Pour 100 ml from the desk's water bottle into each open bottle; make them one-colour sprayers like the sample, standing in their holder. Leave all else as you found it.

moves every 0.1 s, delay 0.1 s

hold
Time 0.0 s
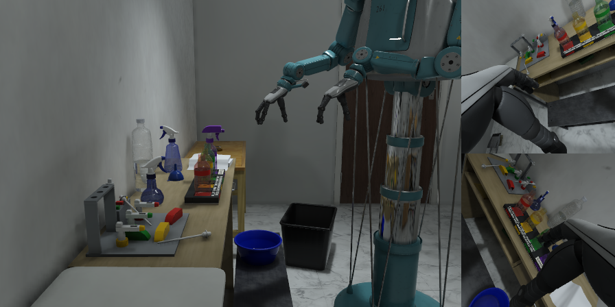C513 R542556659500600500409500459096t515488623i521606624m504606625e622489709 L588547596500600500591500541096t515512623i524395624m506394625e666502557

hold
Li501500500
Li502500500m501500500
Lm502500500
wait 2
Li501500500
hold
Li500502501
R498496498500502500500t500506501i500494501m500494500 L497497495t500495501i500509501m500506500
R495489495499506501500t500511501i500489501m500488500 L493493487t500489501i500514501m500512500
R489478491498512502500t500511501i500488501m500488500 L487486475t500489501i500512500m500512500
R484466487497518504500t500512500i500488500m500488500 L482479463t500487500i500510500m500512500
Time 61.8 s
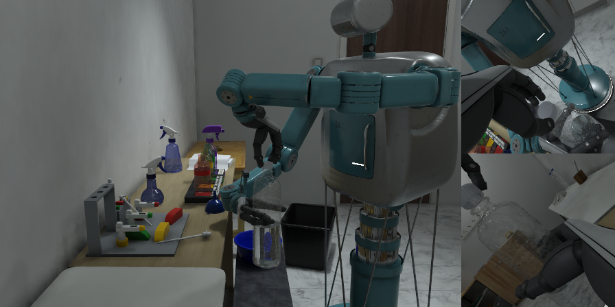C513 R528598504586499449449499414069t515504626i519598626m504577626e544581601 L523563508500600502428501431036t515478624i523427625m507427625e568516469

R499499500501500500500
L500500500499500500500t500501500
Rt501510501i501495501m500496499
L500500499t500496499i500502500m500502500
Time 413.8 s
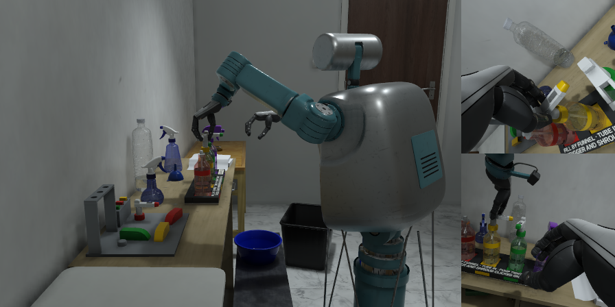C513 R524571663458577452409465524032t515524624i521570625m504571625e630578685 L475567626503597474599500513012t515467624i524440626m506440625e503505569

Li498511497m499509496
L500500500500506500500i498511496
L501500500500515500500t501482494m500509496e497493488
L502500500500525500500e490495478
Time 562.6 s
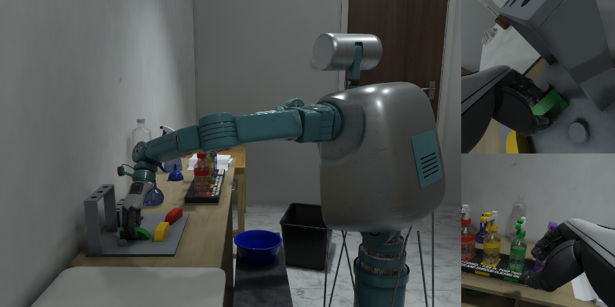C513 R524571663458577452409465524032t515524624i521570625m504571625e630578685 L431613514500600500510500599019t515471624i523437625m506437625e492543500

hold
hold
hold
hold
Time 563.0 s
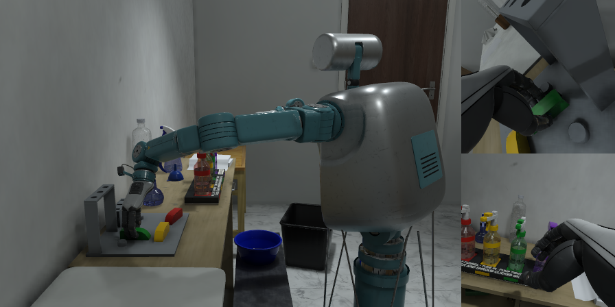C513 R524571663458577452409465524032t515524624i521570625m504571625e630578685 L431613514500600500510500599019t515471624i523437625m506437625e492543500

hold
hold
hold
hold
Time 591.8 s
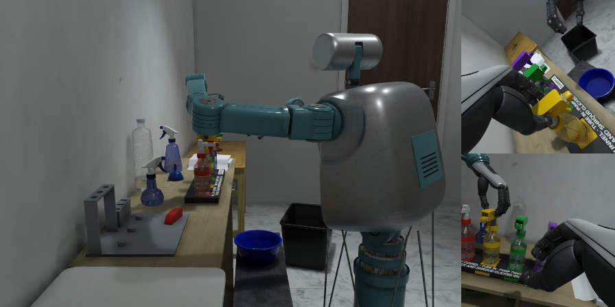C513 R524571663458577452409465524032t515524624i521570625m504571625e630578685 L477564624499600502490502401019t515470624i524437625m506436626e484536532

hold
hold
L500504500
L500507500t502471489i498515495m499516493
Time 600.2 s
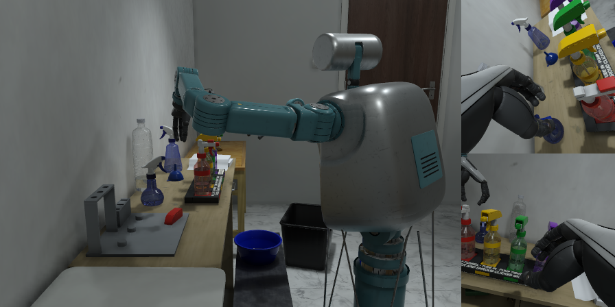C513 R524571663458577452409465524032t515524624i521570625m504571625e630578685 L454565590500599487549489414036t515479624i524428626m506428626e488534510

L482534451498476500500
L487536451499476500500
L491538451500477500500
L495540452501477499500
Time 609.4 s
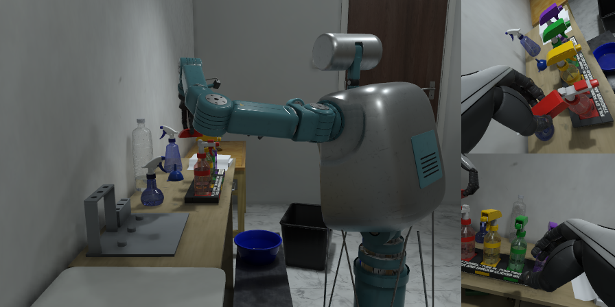C513 R524571663458577452409465524032t515524624i521570625m504571625e630578685 L467555593502599488523488404019t515471624i524437625m505437625e488532512

L521505518500524500500e497498513
L519505515500516500500
L516504512500510500500
L510503507
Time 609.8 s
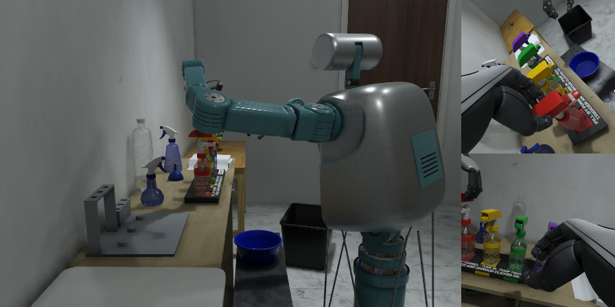C513 R524571663458577452409465524032t515524624i521570625m504571625e630578685 L475557599498599487498487401019t515471624i524437625m505437625e486532517

L503501503
hold
hold
hold
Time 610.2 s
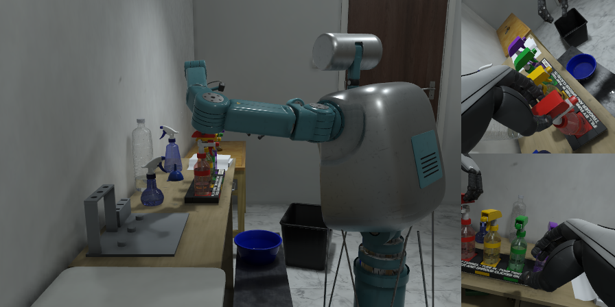C513 R524571663458577452409465524032t515524624i521570625m504571625e630578685 L476557600499599487496487401019t515471624i524437625m505437625e486532517

hold
hold
hold
hold
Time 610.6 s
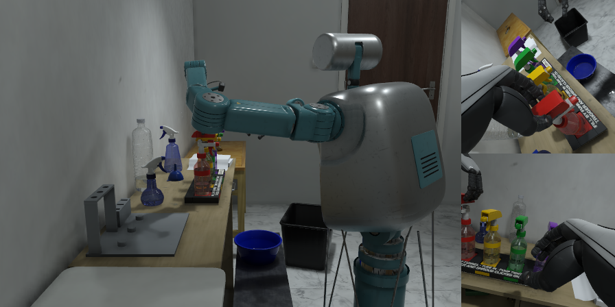C513 R524571663458577452409465524032t515524624i521570625m504571625e630578685 L476557600499599487497487401019t515471624i524437625m505437625e486532517

L500502499502500499500
L499505499503500498500
L499508499
L500510500501501499500
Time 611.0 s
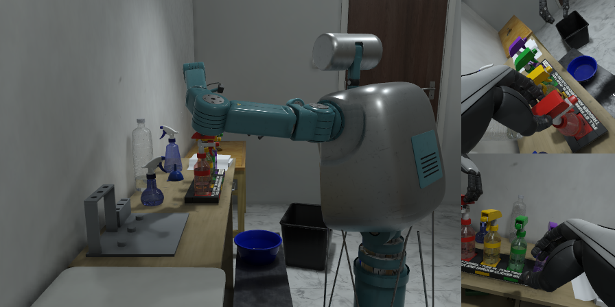C513 R524571663458577452409465524032t515524624i521570625m504571625e630578685 L476559600500600490496490401019t515471624i524437625m505437625e486533515

L500511500
L500512500501500500500
L500510500
L500508500
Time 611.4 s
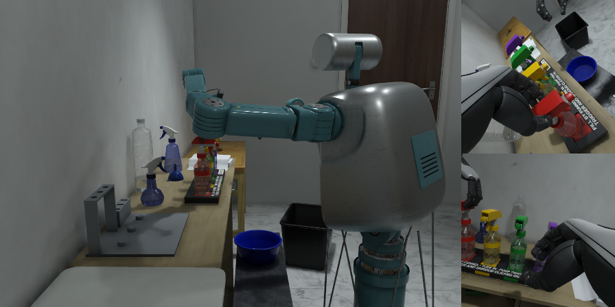C513 R524571663458577452409465524032t515524624i521570625m504571625e630578685 L476563600500600491496491400019t515471624i524437625m505437625e487535514

L500505500i497515495m500512495
hold
hold
hold
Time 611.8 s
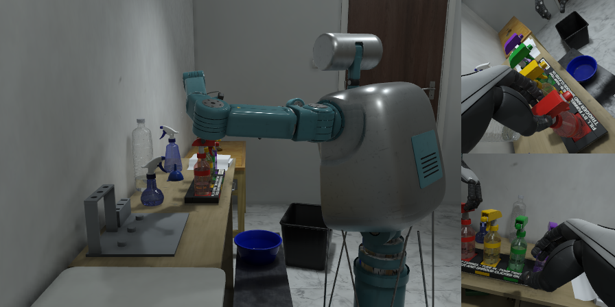C513 R524571663458577452409465524032t515524624i521570625m504571625e630578685 L476564600500600491496491400019t515471624i523437625m506437625e487535514

L500504500t503472489
L500506500t503471488m500513495
L500509500
L499512500
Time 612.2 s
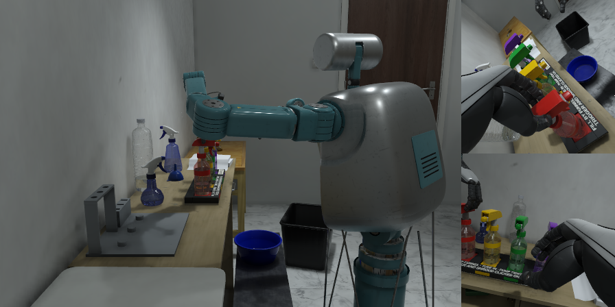C513 R524571663458577452409465524032t515524624i521570625m504571625e630578685 L476565600500600492496492400019t515471624i523437625m506437625e487536513

L499513500
L499514500t503471489i499515495m499514494
hold
hold
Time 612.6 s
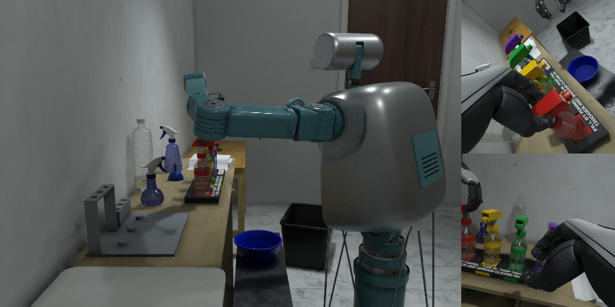C513 R524571663458577452409465524032t515524624i521570625m504571625e630578684 L476565600500600493496493400019t515471623i524438625m506438625e487536513

L499509499
L499504499
L499499499
L500496499
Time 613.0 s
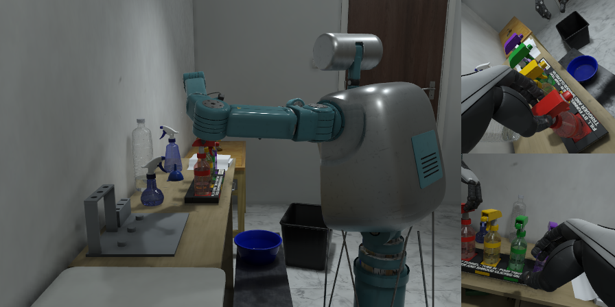C513 R524571663458577452409465524032t515524624i521570625m504571625e630578685 L476565600500600491496491400019t515471624i524437625m507437625e487536514

L500495500
hold
hold
hold
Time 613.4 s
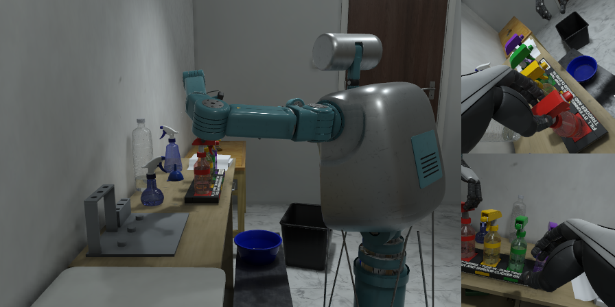C513 R524571663458577452409465524032t515524624i521570625m504571625e630578685 L476564600500600491496491400019t515471624i524437625m507437625e487535514

hold
hold
hold
hold
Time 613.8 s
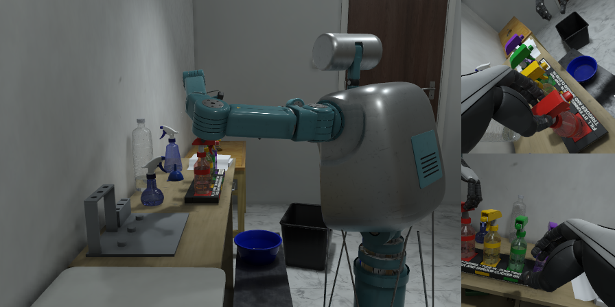C513 R524571663458577452409465524032t515524624i521570625m504571625e630578685 L476564600500600491496491400019t515471624i524437625m507437625e487535514

L500503500
L500506500t502478493i498511496m499511495
Lt501492498i499504499m500504499
Lt500501500i500499500m500499500
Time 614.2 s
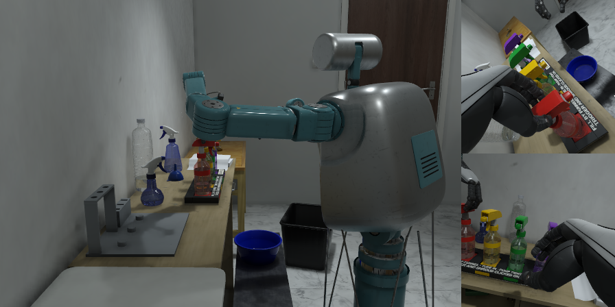C513 R524571663458577452409465524032t515524624i521570625m504571625e630578685 L476565600500600492496492400020t515472624i524437625m506437625e487536514

Lt500501500i500498500
Lt500501500i500498500m500498500
L500502500t500502500i500498500m500498500
Lt500505500i500494500m500494500
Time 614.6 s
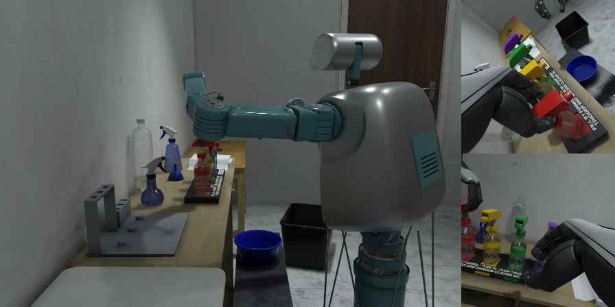C513 R524571663458577452409465524032t515524624i521570625m504571625e630578685 L476565600500600491496491400025t515474624i524435625m507434625e487536514

Lt500506500i500493500m500493500
Lt500504500
Lt500501500
hold
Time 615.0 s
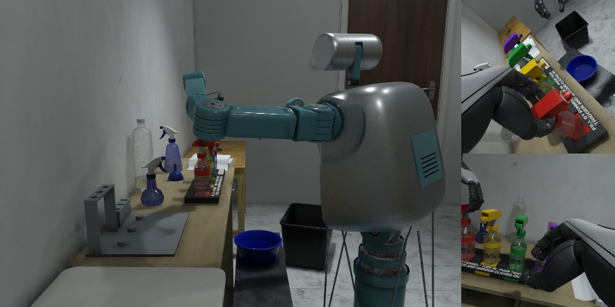C513 R524571663458577452409465524032t515524624i521570625m504571625e630578685 L476565600500600491496491400036t515479624i524428625m507428625e487536514

hold
hold
hold
hold
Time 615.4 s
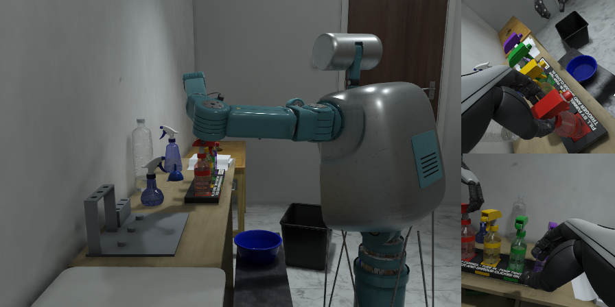C513 R524571663458577452409465524032t515524624i521570625m504571625e630578685 L476565600500600491496491400036t515479624i524428625m507427625e487536514

L500491499
L502481498
L513476493
L525476488e504489489
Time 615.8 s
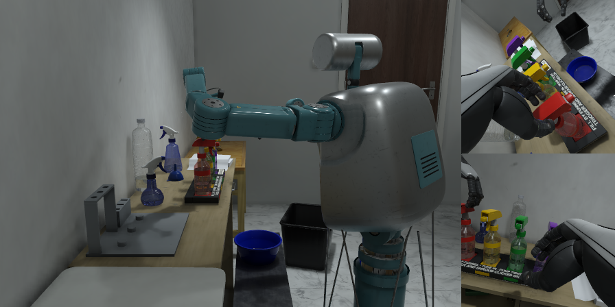C513 R524571663458577452409465524032t515524624i521570625m504571625e630578685 L478559599500600491496491400036t515479624i524428625m507427625e487534514

L534478483
L538481481
L539483480
L537484481
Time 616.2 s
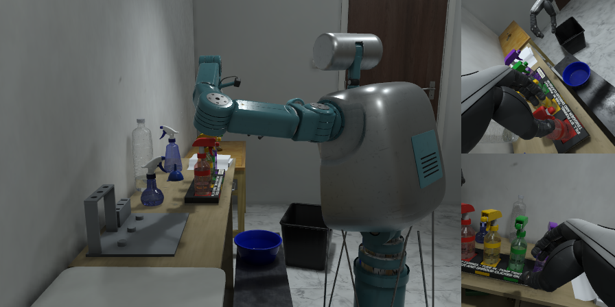C513 R524571663458577452409465524032t515524624i521570625m504571625e630578684 L493551592500600492496492400036t515479624i524428625m507427625e489531507

L529487485
L520491490
L510496495
L504498498
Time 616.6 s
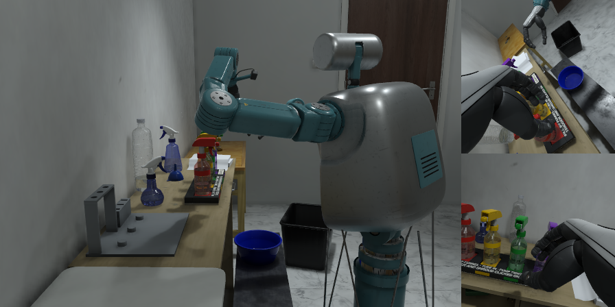C513 R524571663458577452409465524032t515524624i521570625m504571625e630578684 L502547587500600491496491400036t515479624i524428625m507427625e490530505

hold
hold
hold
hold
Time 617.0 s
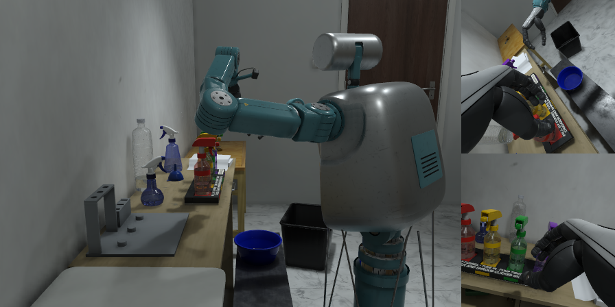C513 R524571663458577452409465524032t515524624i521570625m504571625e630578685 L503546587500600491496491400036t515479624i524428625m507427625e490530505

hold
hold
hold
hold
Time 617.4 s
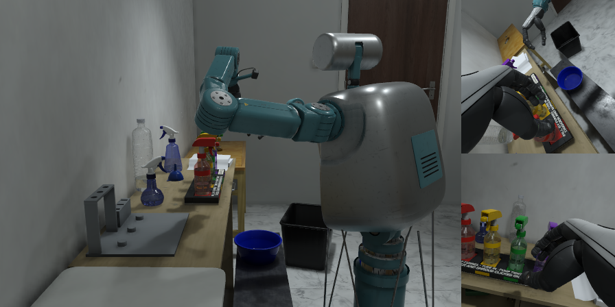C513 R524571663458577452409465524032t515524624i521570625m504571625e630578685 L503546587500600491496491400036t515479624i524428625m507427625e490530505

hold
hold
hold
hold
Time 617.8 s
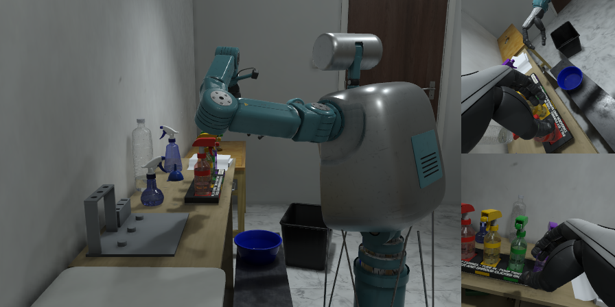C513 R524571663458577452409465524032t515524624i521570625m504571625e630578685 L503546587500600491496491400036t515479624i524428625m507427625e490530505

hold
hold
hold
hold
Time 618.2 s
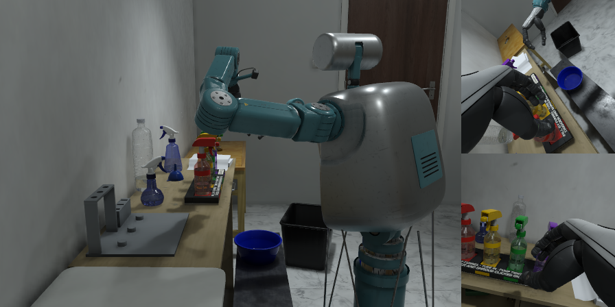C513 R524571663458577452409465524032t515524624i521570625m504571625e630578685 L503546587500600491496491400036t515479624i524428625m507427625e490530505

hold
hold
hold
hold
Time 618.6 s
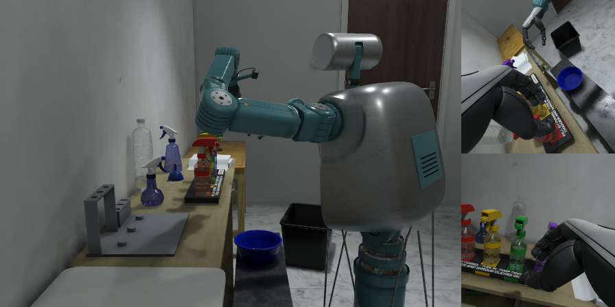C513 R524571663458577452409465524032t515524624i521570625m504571625e630578685 L503546587500600491496491400036t515479624i524428625m507427625e490530505

hold
hold
hold
hold
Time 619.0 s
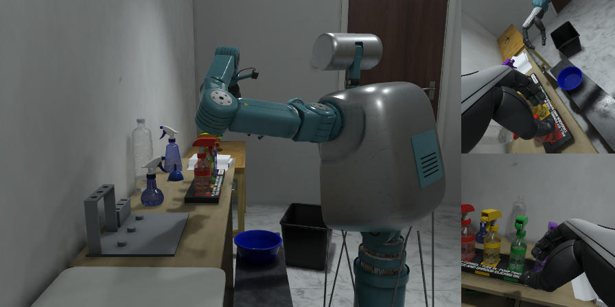C513 R524571663458577452409465524032t515524624i521570625m504571625e630578685 L503546587500600491496491400036t515479624i524428625m507427625e490530505

hold
hold
hold
hold
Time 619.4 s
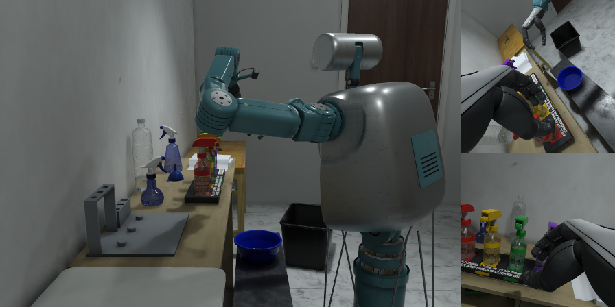C513 R524571663458577452409465524032t515524624i521570625m504571625e630578685 L503546587500600491496491400036t515479624i524428625m507427625e490530505

hold
hold
hold
hold
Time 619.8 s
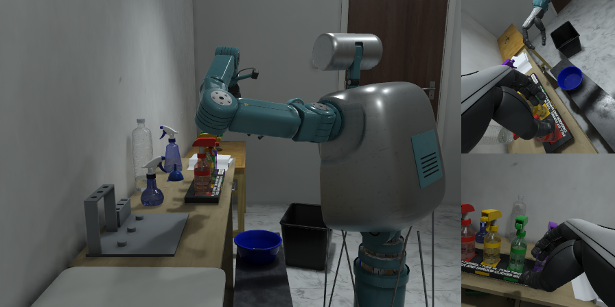C513 R524571663458577452409465524032t515524624i521570625m504571625e630578685 L503546587500600491496491400036t515479624i524428625m507427625e490530505

hold
hold
hold
hold
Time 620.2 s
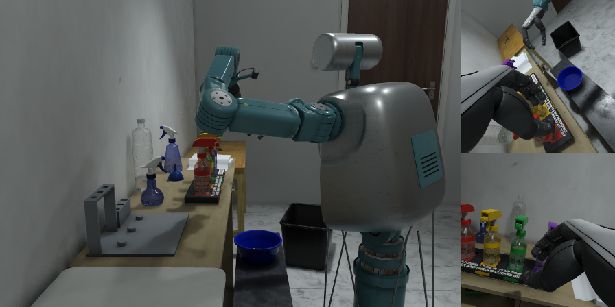C513 R524571663458577452409465524032t515524624i521570625m504571625e630578685 L503546587500600491496491400036t515479624i524428625m507427625e490530505

hold
hold
hold
hold
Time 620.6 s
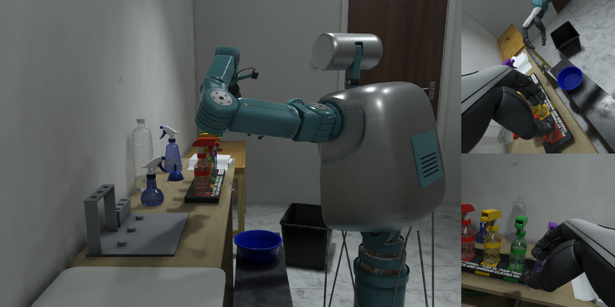C513 R524571663458577452409465524032t515524624i521570625m504571625e630578685 L503546587500600491496491400036t515479624i524428625m507427625e490530505

hold
hold
hold
hold
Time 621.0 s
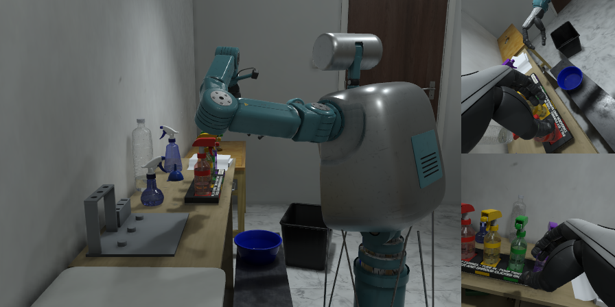C513 R524571663458577452409465524032t515524624i521570625m504571625e630578685 L503546587500600491496491400036t515479624i524428625m507427625e490530505

hold
hold
hold
hold
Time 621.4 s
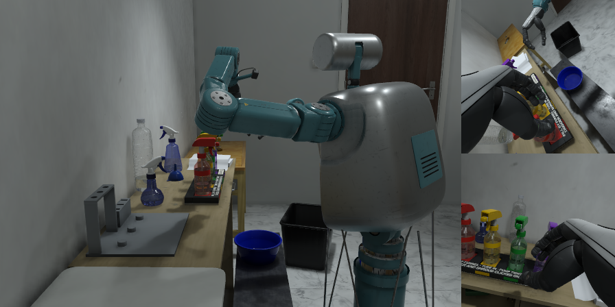C513 R524571663458577452409465524032t515524624i521570625m504571625e630578685 L503546587500600491496491400036t515479624i524428625m507427625e490530505

hold
hold
hold
hold
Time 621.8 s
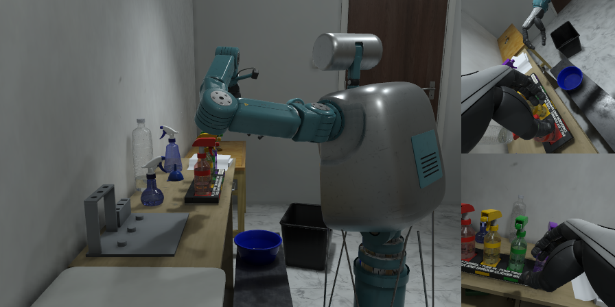C513 R524571663458577452409465524032t515524624i521570625m504571625e630578685 L503546587500600491496491400036t515479624i524428625m507427625e490530505

hold
hold
hold
hold
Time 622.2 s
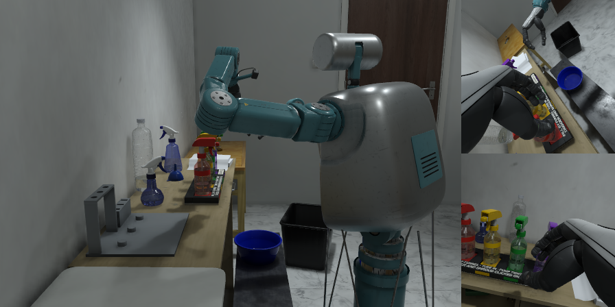C513 R524571663458577452409465524032t515524624i521570625m504571625e630578685 L503546587500600491496491400036t515479624i524428625m507427625e490530505

hold
hold
hold
hold
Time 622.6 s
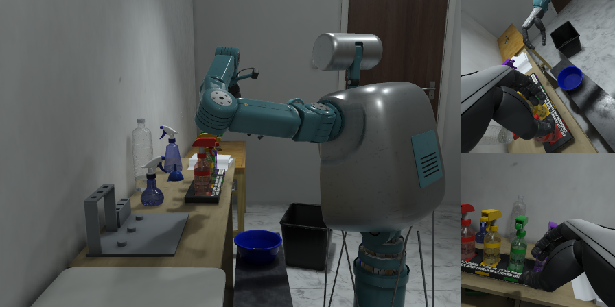C513 R524571663458577452409465524032t515524624i521570625m504571625e630578685 L503546587500600491496491400036t515479624i524428625m507427625e490530505

hold
hold
hold
hold
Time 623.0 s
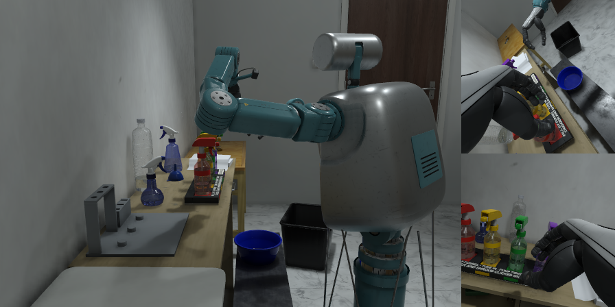C513 R524571663458577452409465524032t515524624i521570625m504571625e630578685 L503546587500600491496491400036t515479624i524428625m507427625e490530505

hold
hold
hold
hold
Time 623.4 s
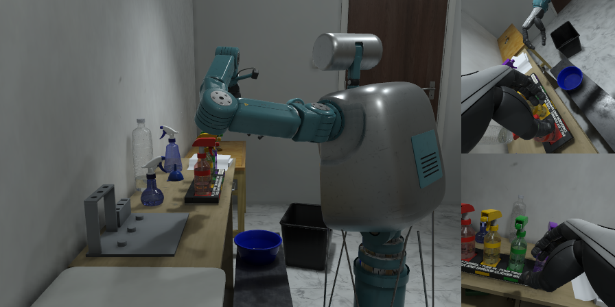C513 R524571663458577452409465524032t515524624i521570625m504571625e630578685 L503546587500600491496491400036t515479624i524428625m507427625e490530505

hold
hold
hold
hold
